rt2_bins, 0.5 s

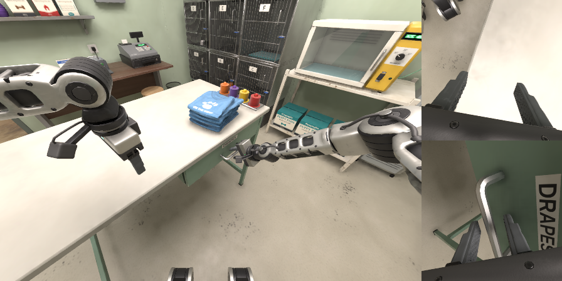R 588 -116 724, 58 46 -67, 49 46 74, 36. L 359 210 951, 6 8 -99, 61 79 10, 70. Base. Head 0 43. Camera 123 0 1243, 73 0 -68, 0 -100 0

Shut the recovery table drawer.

0 124 125 133 128 128 128 158 128 128 128 128 128 128 92 128 128 128 128 128
